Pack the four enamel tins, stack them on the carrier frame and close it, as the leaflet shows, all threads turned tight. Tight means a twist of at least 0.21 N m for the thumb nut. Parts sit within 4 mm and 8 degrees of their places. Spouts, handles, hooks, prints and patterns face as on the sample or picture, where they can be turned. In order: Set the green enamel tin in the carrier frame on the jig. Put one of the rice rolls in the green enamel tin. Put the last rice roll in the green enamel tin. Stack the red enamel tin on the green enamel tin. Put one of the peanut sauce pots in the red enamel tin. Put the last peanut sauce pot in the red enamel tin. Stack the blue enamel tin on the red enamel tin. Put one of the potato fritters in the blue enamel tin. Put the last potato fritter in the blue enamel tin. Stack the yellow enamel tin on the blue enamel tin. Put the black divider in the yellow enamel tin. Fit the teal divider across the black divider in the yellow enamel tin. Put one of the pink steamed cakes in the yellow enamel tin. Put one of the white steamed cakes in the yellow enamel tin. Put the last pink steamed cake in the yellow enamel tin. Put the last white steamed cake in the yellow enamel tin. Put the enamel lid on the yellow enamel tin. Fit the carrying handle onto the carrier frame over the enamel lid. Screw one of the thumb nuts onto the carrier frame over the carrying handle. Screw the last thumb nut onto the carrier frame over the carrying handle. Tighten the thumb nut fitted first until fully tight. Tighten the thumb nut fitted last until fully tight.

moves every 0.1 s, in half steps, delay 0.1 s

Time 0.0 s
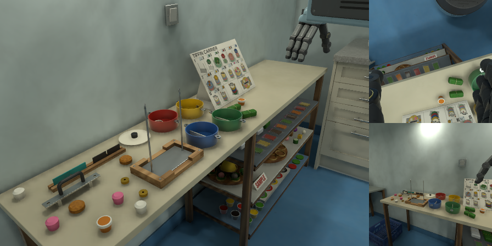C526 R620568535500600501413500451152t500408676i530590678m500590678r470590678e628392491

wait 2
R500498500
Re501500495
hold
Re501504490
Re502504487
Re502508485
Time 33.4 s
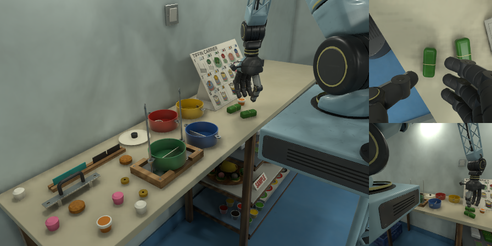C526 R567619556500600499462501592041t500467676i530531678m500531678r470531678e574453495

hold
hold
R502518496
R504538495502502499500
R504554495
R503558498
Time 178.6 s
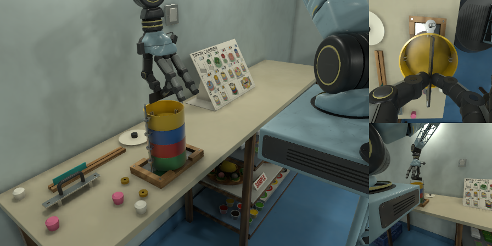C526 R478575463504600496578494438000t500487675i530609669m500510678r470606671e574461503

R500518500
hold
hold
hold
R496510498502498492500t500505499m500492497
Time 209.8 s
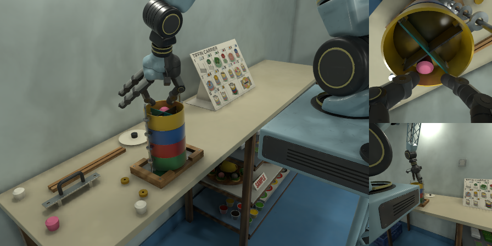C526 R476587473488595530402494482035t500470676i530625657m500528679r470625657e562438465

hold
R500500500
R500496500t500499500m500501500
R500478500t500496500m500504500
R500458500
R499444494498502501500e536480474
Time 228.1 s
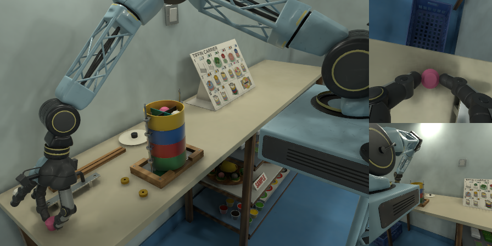C526 R404637395478595477415493552028t500473676i530616664m500524678r470616664e491497462

hold
R500496500
R500480500r500499501
R502462499e514482508
R511454498500498500500
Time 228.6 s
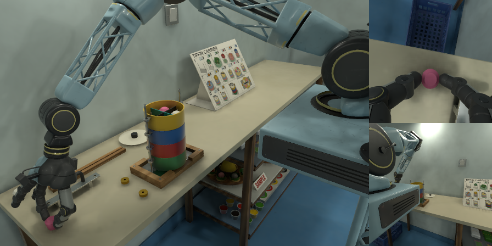C526 R404636395478595477415493552027t500473676i530612666m500524678r470614665e492496462

R523454495502496499500
R543450497500492500500
R562444502500490500500
R576438517499488498500
R581434526499486498500e564448552
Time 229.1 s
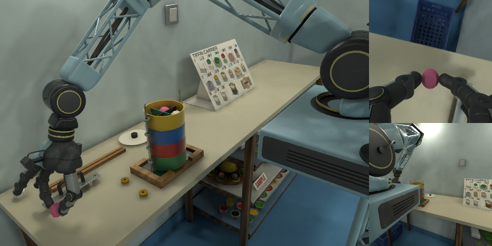C526 R412623395479595476413493548027t500474676i530612666m500524678r470613667e500485464

R582432534499484498500e573454563
R581432540499482498500
R579434545499480498500
R579434548499480498500
R576434552498480497500e588474568
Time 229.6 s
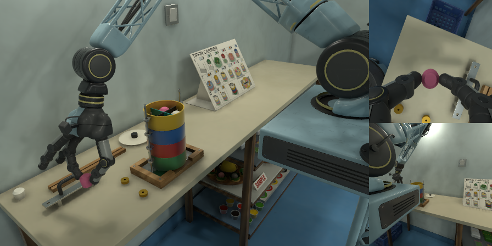C526 R433606404482595474407492535027t500474676i530612666m500524678r470613667e519471477

R575436555498480497500e591482569
R573438559498480497500e594486567
R574438560499480498500e599488562
R572438564499480498500e599492559
R571442567499482498500e599496555
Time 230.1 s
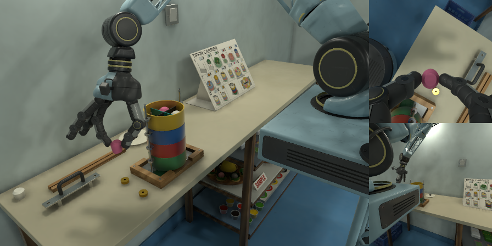C526 R453590418487595471402492519027t500474676i530612666m500524678r470613667e543464493

R569444571498482497500e598500550
R567448572499482498500e599504547
R563452576499482498500e596510542
R558458580499484498500e591514538
R548468579499486498500e576518533
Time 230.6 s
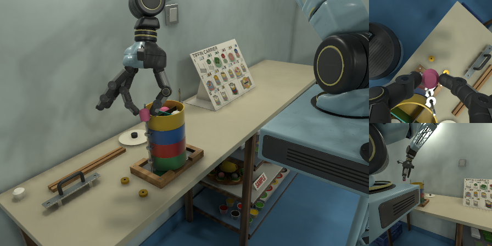C526 R470576435492595470400492503027t500474676i530612666m500524678r470613667e570463504

R538478573499488498500e560520529
R523490565499490498500e542522526
R513502555501492497500e522522521
R507522538
R501536521
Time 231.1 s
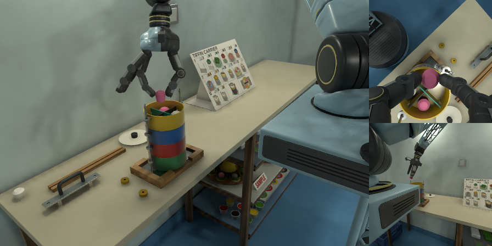C526 R479572453495595469400493493027t500474676i530612666m500524678r470613667e585468512

R498546508
R498550501
R500546500
R502534499e490516511
R500516500e495512508
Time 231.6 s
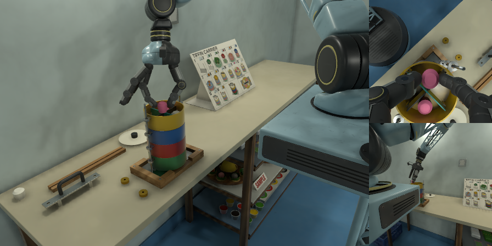C526 R479583456497595469400494492027t500474676i530612666m500524678r470613667e581472514

Re499504503
R500500500
hold
hold
R500510500
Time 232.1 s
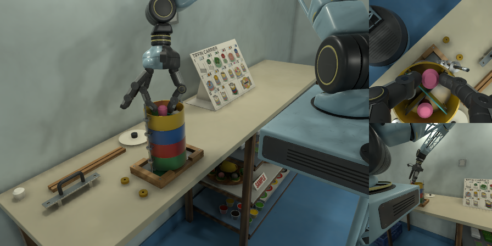C526 R479585456496595469400494493027t500474676i530612666m500524678r470613667e580474515

R499518498500498500500
R499522498
R499516498
R500510500
hold
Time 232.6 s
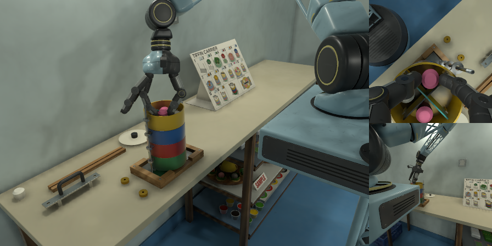C526 R479589456497595469401494492027t500474676i530612666m500524678r470613667e578475516

R500500500
hold
hold
hold
Rt500501500m500498500
Rt500499500m500499500
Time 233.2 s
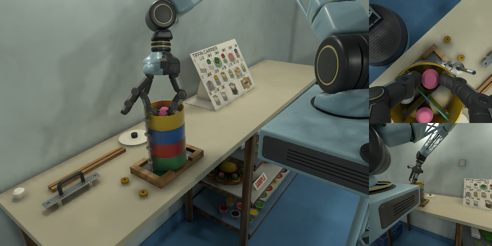C526 R479589456497595469401494492027t500474676i530612666m500524678r470613667e578475516

Rm500501500
Rt500499500
Rt500499500m500501500
Rt500498500m500502500
Rt500497500m500503500
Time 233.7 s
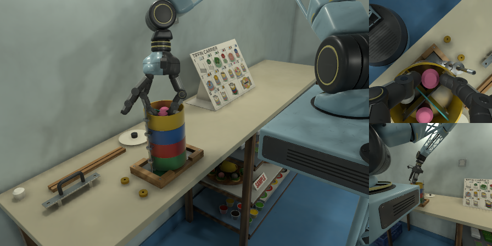C526 R479589456497595469401494492030t500472676i530612666m500525678r470613667e578475516

hold
Rt500499500i500505497r500505496
Ri500508494r500508493
Ri500509493r500509492
Ri500507494r500508494
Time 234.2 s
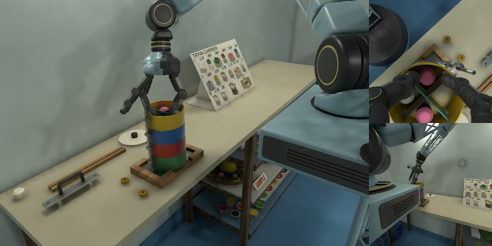C526 R479589456497595469401494492035t500470676i530616664m500528678r470616664e578475516

R500498500i500505496
R500496500r500503498
R500492500r500501499
R500490500
R500490500i500501500
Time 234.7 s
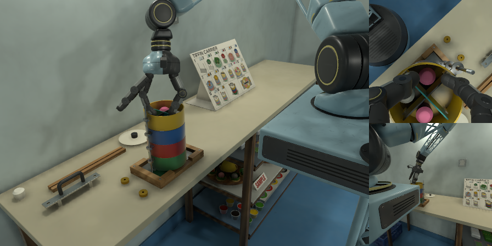C526 R479589456497595469401494492035t500470676i530624657m500528678r470624657e579475516

hold
hold
hold
R500480500t500497500m500503500
R500456500t500496500m500504500
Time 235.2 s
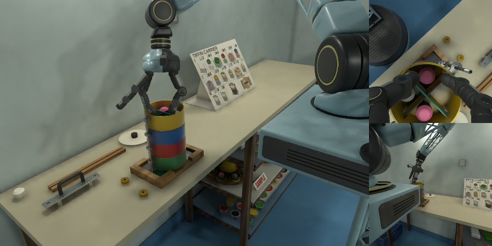C526 R479587456497595469401494492035t500470676i530624658m500528678r470625657e579474516

R500432500e526480489
R501422502e529480490
R501422502
R498432501
R488448496
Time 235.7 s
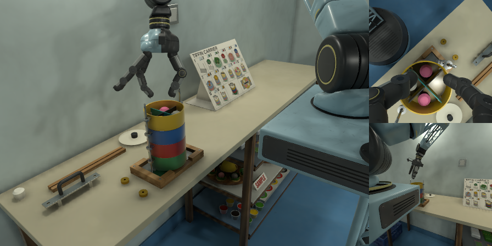C526 R479571456496595469401493492043t500466676i530624658m500532678r470625657e585469512

R473466493500496500500
R451484488503494501500
R430500482507492500500e421512497
R414514478510488501500e399530503
R406526476510486501500e387534496
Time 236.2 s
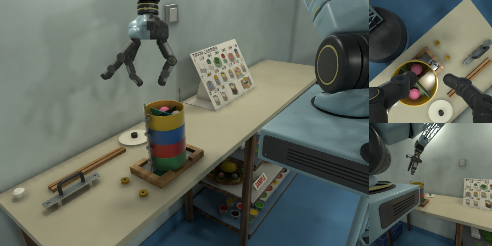C526 R470564454497596471401493488043t500466676i530624658m500532678r470625657e577467510

R403536475511484503500e385528484
R401540471514484503500e386526474
R400544474515482505500
R401546476513482506500
R403548475514482508500
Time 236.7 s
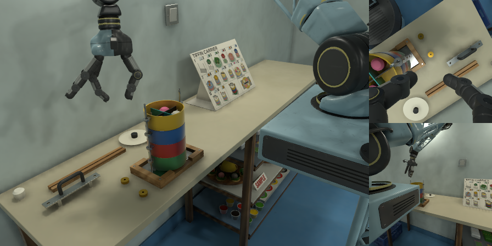C526 R444572447500598481404495473043t500466676i530624658m500532678r470625657e547476506

R406550476516482507500e403538461
R406552476516482507500e406544461
R406554476514480508500
R406554476513480511500
R407556475513480511500
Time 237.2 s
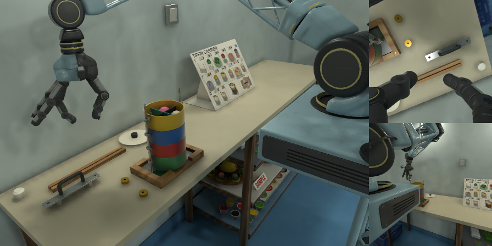C526 R420585441498600492410495457043t500466676i530624658m500532678r470625657e522487496

R408556476513480511500e426548451
R409556478513480511500e429554452
R409556478513482511500e432554450
R409558478512482512500e436554448
R411558477512484512500e442556447
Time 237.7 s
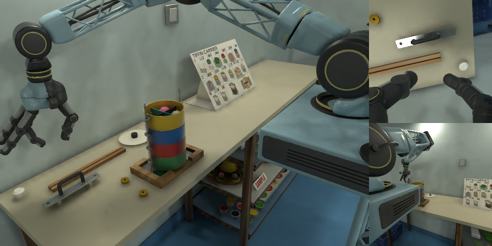C526 R396599435492600502419495442043t500466676i530624658m500532678r470625657e502500483

R415558479509484511500
R422552480508486509500
R430548484508488509500
R442540486505490509500
R453534491504492507500
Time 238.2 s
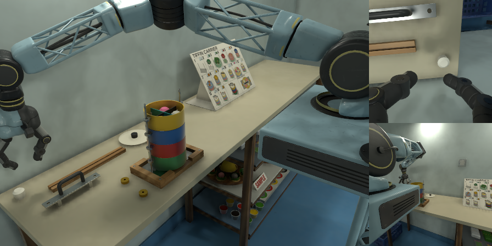C526 R374613429485599508428494431043t500466676i530624658m500532678r470625657e487515468

R464526494503494505500
R474520495503496505500
R487512498
R496504500
hold
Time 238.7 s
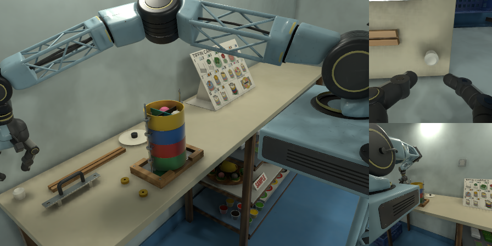C526 R366620428481598509431494428043t500466676i530624658m500532678r470625657e483522462

hold
R497516499e497516502
R495534496
R495552496
R495556496
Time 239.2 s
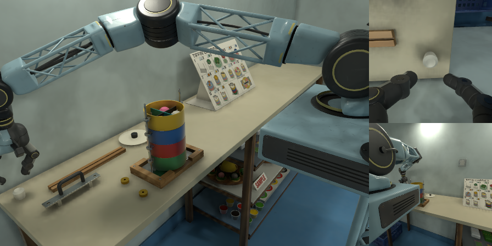C526 R365624427481598509431493428043t500466676i530624658m500532678r470625657e482525462

R500550500
R500544500501500502500
R500530500
R500522500e497516499
Re499512503
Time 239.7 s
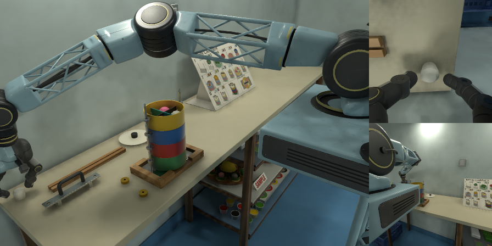C526 R364635427480598510431494428043t500466676i530624658m500532678r470625657e480531460

hold
hold
hold
R503500501t500503500m500497500
Rt500506500m500494500
R503500501
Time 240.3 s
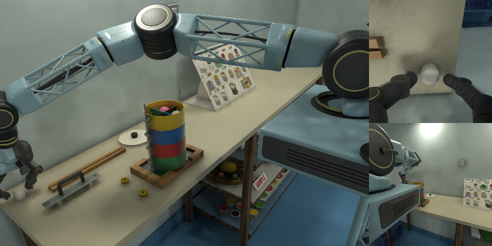C526 R364636427480598510431493428042t500466676i530624658m500532678r470625657e480532460

Rt500506500m500494500
Rt500506500m500494500
Rt500501500m500498500
Rt500503499i500499500m500495498r500497503
Ri500497502r500493505
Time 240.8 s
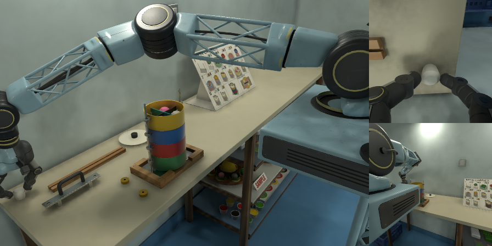C526 R365636427480598510431493428031t500472677i530623658m500526679r470625657e480532460

Rt500505499i500497503m500494498r500493506
Ri500499501
R500496500i500501499r500495504
R500478500
R503460501500498500500
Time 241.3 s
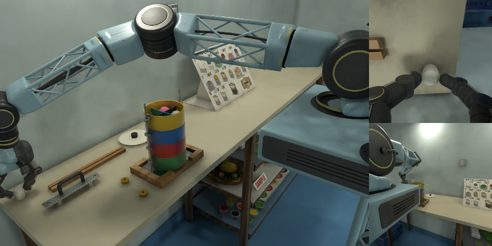C526 R365636427480598510431493428028t500473676i530617664m500525678r470616664e480532460

R512448504500496500500t500503499r500497502
R526446508500494500500
R545444517500490500500e534446552
R565440522499486498500e546440568
R580438528499482498500e558430577
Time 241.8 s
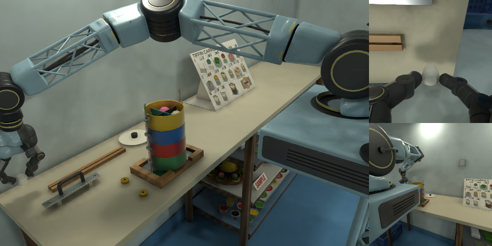C526 R371623429479597509436494424028t500474676i530614666m500525678r470613666e485522466

R587436531499480498500e567424576
R591436531499478498500e573428573
R592436533499476498500e578432570
R591438531499474498500e580438566
R592440533498474497500e582444562
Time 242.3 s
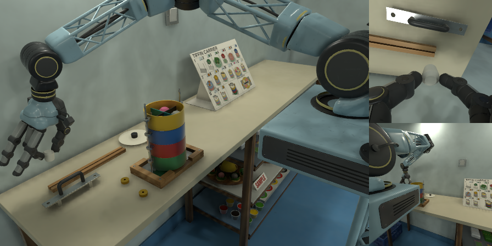C526 R394607437477597505452494413027t500474676i530614666m500524678r470613666e502503485

R592442533498474497500e586450560
R592442533498474497500e589454558
R595442533499474498500e592456554
R595444533499474498500e595460552
R595446533499472498500e598466550
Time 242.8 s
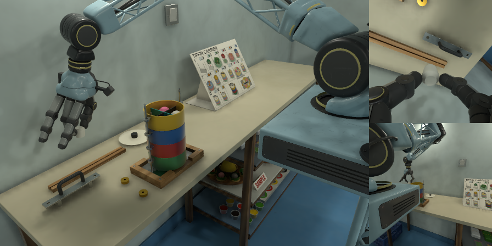C526 R418592445477597500473494404027t500474676i530614666m500524678r470613666e525489500

R595446533499472498500e601470546
R598448534499474498500e603474543
R598450534499476498500e606478539
R598454534498476497500e606484536
R596458535498478497500e605490534
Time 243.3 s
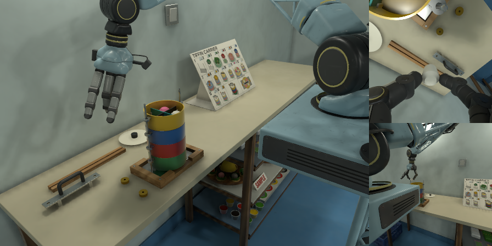C526 R443580453478597495496494400027t500474676i530614666m500524678r470613666e552480512

R591464534499480498500e600496530
R583472529499482498500e593500525
R571482525499486498500e578504520
R559492520499490498500e564508517
R544510515499492498500e543512516
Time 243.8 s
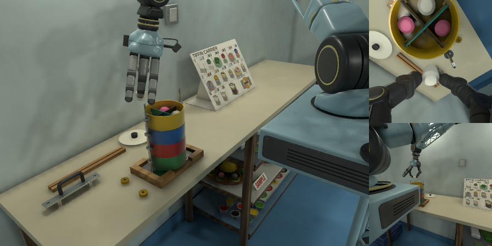C526 R465573460479597492512494401027t500474676i530614666m500524678r470613666e577479519

R530528510e522514513
R513542506e502516511
R505550501502498499500e489518509
R500544500
R500534500500500500500
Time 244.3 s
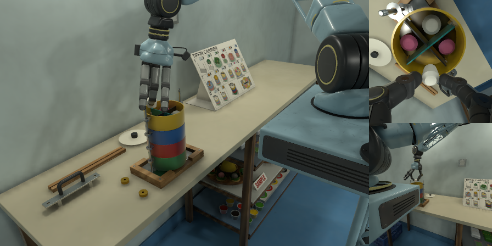C526 R470582462480598491515494401027t500474676i530614666m500524678r470613666e582482522

R500518500
hold
hold
hold
R501510497
R501520495
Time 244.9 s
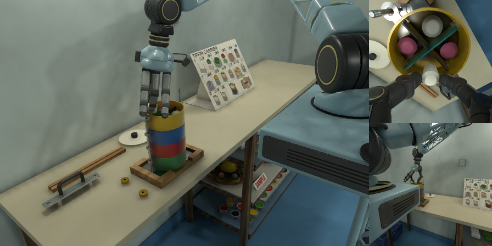C526 R470585462480598491515494401027t500474676i530614666m500524678r470613666e581484522

R500522496
R500516500
R501510502
hold
hold
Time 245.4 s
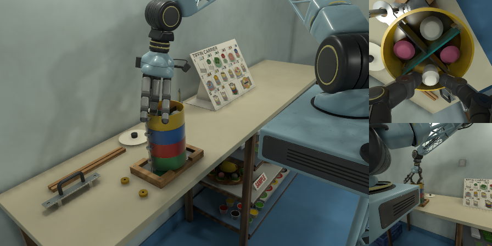C526 R470589462480598491515494401027t500474676i530614666m500524678r470613666e579485523

hold
Rt500501500i500502499m500498500
Rt500499500i500501500m500499500
Rm500501500
Rt500499500
Rt500499500m500501500
Rt500498500m500502500
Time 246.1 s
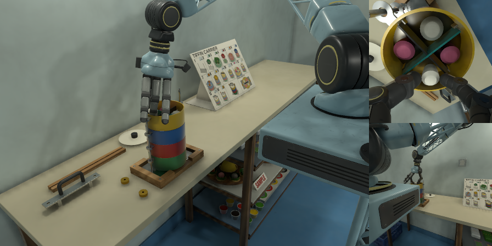C526 R470589462480598491515494401030t500473676i530614666m500526678r470613666e579485523

Rt500497500m500503500
Ri500504497m500502500r500504497
Ri500507494r500508494
Ri500506495r500509493
Ri500505495r500508494
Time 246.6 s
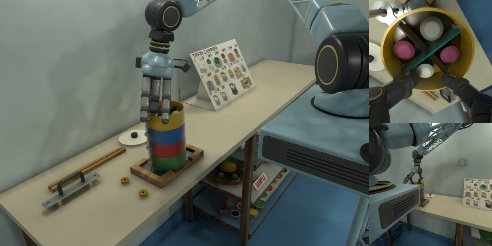C526 R470589462480598491515494401035t500470676i530617664m500528678r470617663e579485523

Ri500505496r500505496
R500498500r500503497
R500496500
R500492500i500505496r500502498
R500490500i500504496r500503497
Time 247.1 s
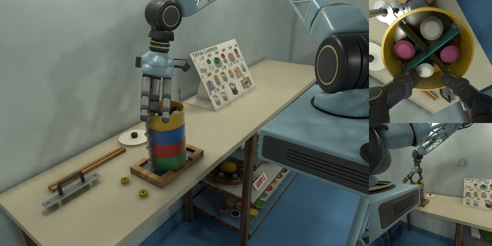C526 R470589462480598491515494401035t500470676i530621660m500528678r470620661e579485523

R502490499r500503497
Ri500504497r500505496
Ri500505496r500503497
Ri500504496
Ri500501499r500505496
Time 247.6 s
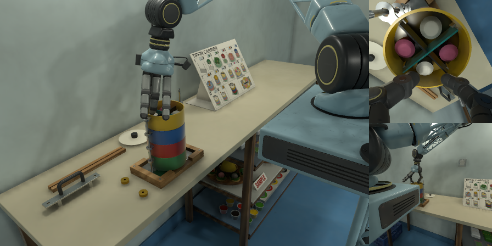C526 R470587462480598491515494401035t500470676i530625657m500528678r470621660e580484522

R500492500r500503497
R500478500i500503497e506498499
R500474500i500503497r500505496
Rr500503497
hold
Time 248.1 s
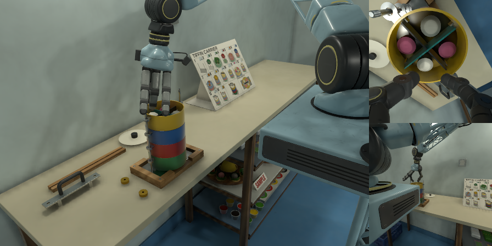C526 R470584462480598491515494401035t500470676i530623659m500528678r470621661e581483522

Rr500504496
Rr500503497
Rt500497501m500503501r500503497
Rt500482505m500518504r500503497
Rt500459505m500540504r500503497
Rt500444500m500552500r500506494
